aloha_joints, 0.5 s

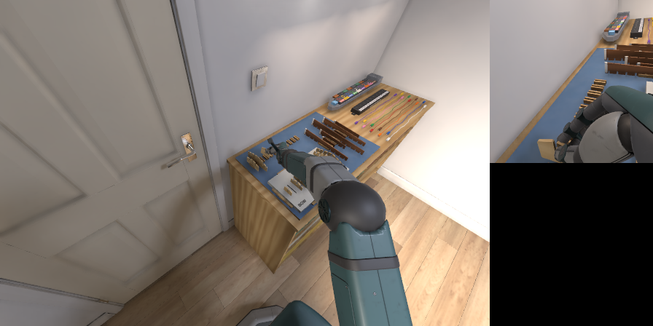R joints -55 54 76 -2 67, 473 663 925, -18 72 -67, 98 13 -12, 0, tips 15 39 124, 21 54 125, 4 54 126. Torso joints 613. Base. Head 52 49. Camera -11 235 1562, 41 52 -75, 78 -62 0
[-0.966, 0.943, 1.319, -0.039, 1.167, 0.00, 0.015, 0.039, 0.124, 0.021, 0.054, 0.125, 0.004, 0.054, 0.126, 0.613, 0.000, 0.000, 0.000, 0.900, 0.849]

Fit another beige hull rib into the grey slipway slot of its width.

[-0.817, 0.857, 1.371, 0.041, 1.018, 0.00, 0.016, 0.046, 0.122, 0.020, 0.050, 0.124, 0.005, 0.051, 0.124, 0.613, 0.000, 0.000, 0.000, 0.899, 0.849]
